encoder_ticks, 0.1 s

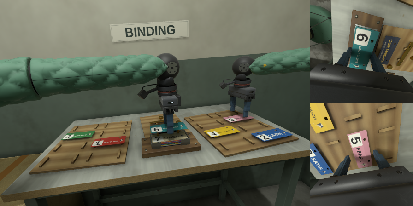R joints 125 70 -123 115 -80 85 -40, 664 -446 53, 0 0 -100, 99 -15 0, 69. L joints 102 25 -92 113 101 -89 -18, 635 -60 86, 0 0 -100, 96 -26 0, 55. Torso joints 451. Camera 201 148 331, 89 -33 -30, -37 -93 -7
3467,2849,645,3358,1132,3015,1591,69,3206,2335,1003,3330,3192,1037,1842,55,451

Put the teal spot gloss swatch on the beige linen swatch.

3463,2849,645,3358,1130,3012,1591,69,3204,2335,1002,3330,3190,1038,1842,52,451
